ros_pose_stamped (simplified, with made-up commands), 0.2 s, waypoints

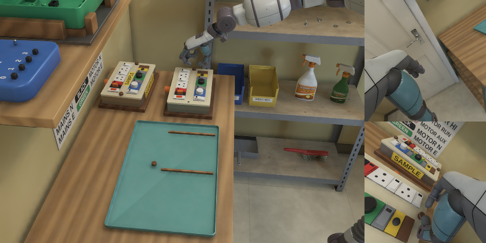R 704 -663 88, 5 -2 -100, 100 0 5, 11, tips 24 36 133, 26 79 135, 9 55 83. L 460 576 291, 0 0 -100, -100 0 0, 119, tips 21 14 152, 30 -130 154, 6 -130 154. Base. Camera 580 802 953, 9 -77 -63, -99 -12 1
right_pose: {position: {x: 0.7042, y: -0.6634, z: 0.0882}, orientation: {x: 0.706, y: 0.708, z: 0.010, w: 0.024}}
right_gripper: {position: 0.0106}
right_thumb: {thumb_x: 0.0239, thumb_y: 0.0358, thumb_z: 0.1330}
right_index: {index_x: 0.0263, index_y: 0.0788, index_z: 0.1353}
right_middle: {middle_x: 0.0090, middle_y: 0.0548, middle_z: 0.0834}
left_pose: {position: {x: 0.4597, y: 0.5755, z: 0.2912}, orientation: {x: -0.707, y: 0.707, z: 0.002, w: 0.001}}
left_gripper: {position: 0.1190}
left_thumb: {thumb_x: 0.0214, thumb_y: 0.0135, thumb_z: 0.1519}
left_index: {index_x: 0.0299, index_y: -0.1296, index_z: 0.1536}
left_middle: {middle_x: 0.0058, middle_y: -0.1301, middle_z: 0.1545}
base: {forward: 0.0000, left: 0.0000, turn_left: 0.000}

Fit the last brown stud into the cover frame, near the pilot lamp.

right_pose: {position: {x: 0.7041, y: -0.6626, z: 0.0922}, orientation: {x: 0.706, y: 0.708, z: 0.009, w: 0.023}}
right_gripper: {position: 0.0151}
right_thumb: {thumb_x: 0.0239, thumb_y: 0.0334, thumb_z: 0.1328}
right_index: {index_x: 0.0260, index_y: 0.0822, index_z: 0.1352}
right_middle: {middle_x: 0.0080, middle_y: 0.0548, middle_z: 0.0904}
left_pose: {position: {x: 0.4595, y: 0.5755, z: 0.2907}, orientation: {x: -0.707, y: 0.707, z: 0.002, w: 0.000}}
